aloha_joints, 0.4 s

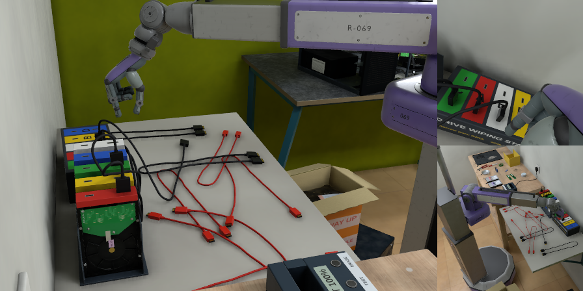R joints 55 87 181 22 -66 -26, 528 -530 159, -4 25 -97, 86 -48 -16, 12, tips 15 26 122, 15 69 123, 6 37 87, -9 32 78, -18 32 70. Torso joints 705. Base. Camera 992 510 604, -52 -74 -43, -82 57 2
[0.955, 1.514, 0.181, 0.389, -1.154, -0.454, 0.13, 0.015, 0.026, 0.122, 0.015, 0.069, 0.123, 0.006, 0.037, 0.087, -0.009, 0.032, 0.078, -0.018, 0.032, 0.070, 0.705, 0.000, 0.000, 0.000]

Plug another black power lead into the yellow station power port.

[0.853, 1.507, 0.101, -0.186, -1.162, 0.110, 0.12, 0.015, 0.026, 0.122, 0.015, 0.069, 0.123, 0.007, 0.037, 0.087, -0.009, 0.031, 0.077, -0.018, 0.033, 0.071, 0.705, 0.000, 0.000, 0.000]
